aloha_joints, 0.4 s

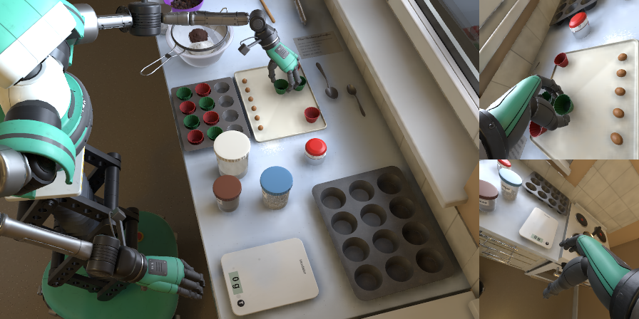R joints 27 146 -54 136 -44 13 163, 298 -435 193, 0 0 -100, 100 0 0, 96, tips 15 -12 123, 21 106 124, 4 106 125, -13 107 122, -28 104 102. L joints 61 33 -51 48 80 -58 -40, 648 268 36, 0 0 -100, -76 64 0, 44, tips 15 -16 124, 24 -75 126, 6 -75 125, -10 -40 66, -21 -39 59. Torso joints 352. Base. Camera 421 -931 1338, 4 58 -82, 99 -10 -2
[1.069, 0.578, -0.884, 0.842, 1.403, -1.010, -0.702, 0.46, 0.015, -0.016, 0.124, 0.024, -0.075, 0.126, 0.006, -0.075, 0.125, -0.010, -0.040, 0.066, -0.021, -0.039, 0.059, 0.475, 2.553, -0.945, 2.379, -0.772, 0.223, 2.846, 1.00, 0.015, -0.012, 0.123, 0.021, 0.106, 0.124, 0.004, 0.106, 0.125, -0.013, 0.107, 0.122, -0.028, 0.104, 0.102, 0.352, 0.000, 0.000, 0.000]

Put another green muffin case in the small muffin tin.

[1.065, 0.711, -0.916, 1.068, 1.420, -1.046, -0.570, 0.42, 0.015, -0.017, 0.124, 0.023, -0.073, 0.125, 0.006, -0.074, 0.125, -0.010, -0.040, 0.065, -0.021, -0.039, 0.059, 0.479, 2.556, -0.947, 2.382, -0.771, 0.224, 2.845, 1.00, 0.015, -0.012, 0.123, 0.021, 0.106, 0.124, 0.004, 0.106, 0.125, -0.013, 0.107, 0.122, -0.028, 0.104, 0.102, 0.351, 0.000, 0.000, 0.000]
